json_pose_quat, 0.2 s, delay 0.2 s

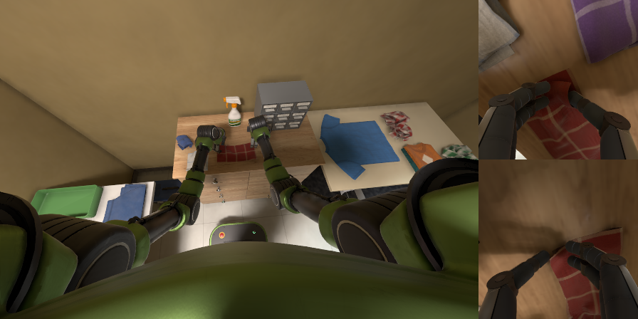R 625 -134 189, -11 2 -99, -99 13 11, 23, tips 0 -21 146, 12 18 147, -12 20 147. L 608 68 191, -1 1 -100, 83 -55 -1, 23, tips 0 21 145, 12 -20 147, -12 -20 146. Base. Camera 97 -5 1015, 45 -4 -89, -8 -100 0
{"right": {"position": [0.625, -0.134, 0.189], "rotation": [0.035, 0.658, -0.751, -0.043], "gripper": 0.023, "thumb": [0.000, -0.021, 0.146], "index": [0.012, 0.018, 0.147], "middle": [-0.012, 0.020, 0.147]}, "left": {"position": [0.608, 0.068, 0.191], "rotation": [0.004, -0.881, -0.474, 0.002], "gripper": 0.023, "thumb": [0.000, 0.021, 0.145], "index": [0.012, -0.020, 0.147], "middle": [-0.012, -0.020, 0.146]}, "base": [0.000, 0.000, 0.000]}

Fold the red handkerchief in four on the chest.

{"right": {"position": [0.645, -0.133, 0.190], "rotation": [-0.056, 0.657, -0.749, 0.062], "gripper": 0.026, "thumb": [0.000, -0.022, 0.145], "index": [0.012, 0.020, 0.147], "middle": [-0.012, 0.021, 0.147]}, "left": {"position": [0.630, 0.066, 0.191], "rotation": [-0.077, -0.877, -0.471, -0.043], "gripper": 0.026, "thumb": [0.000, 0.023, 0.145], "index": [0.012, -0.021, 0.147], "middle": [-0.012, -0.021, 0.147]}}
